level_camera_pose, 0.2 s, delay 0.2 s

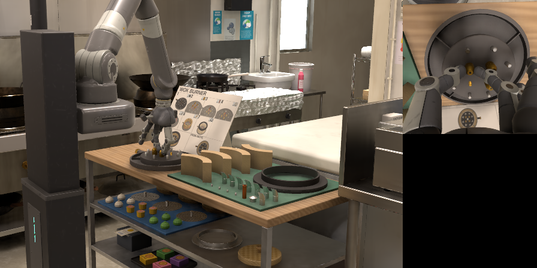R -155 561 2329, -4 100 5, -58 -6 81, 15, tips 0 -20 175, 30 111 167, 0 18 177, -30 111 168. Camera 632, 0 21 98, 100 -1 0
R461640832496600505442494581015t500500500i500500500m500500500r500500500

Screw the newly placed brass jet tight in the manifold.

R462641833502600506531494595000t500504499m500494498
